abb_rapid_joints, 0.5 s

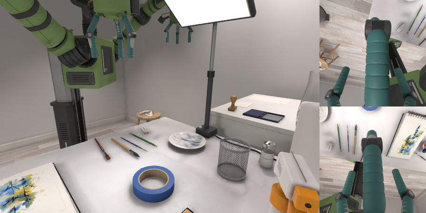R joints 24 127 -11 108 127 -95 8, 299 -441 341, 0 0 -100, 0 -100 0, 86. L joints 138 -1 -120 55 -35 98 -132, 477 -8 404, 0 0 -100, 0 -100 0, 102. Torso joints 657. Camera 430 -883 336, -4 96 -27, 100 5 0
T_ROB_R: MoveAbsJ [24.3,126.9,-10.7,107.9,127.3,-95.0,8.2], vmax, fine, tool0;
T_ROB_R: g_MoveTo 85.8;
T_ROB_L: MoveAbsJ [138.3,-1.5,-119.7,55.3,-35.0,98.1,-132.5], vmax, fine, tool0;
T_ROB_L: g_MoveTo 102.0;
Set_torso [657.0];

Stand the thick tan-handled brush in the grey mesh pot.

T_ROB_R: MoveAbsJ [25.2,121.6,-28.4,124.8,114.1,-74.9,26.4], vmax, fine, tool0;
T_ROB_R: g_MoveTo 55.8;
T_ROB_L: MoveAbsJ [140.5,3.3,-119.5,62.7,-35.4,96.2,-131.3], vmax, fine, tool0;
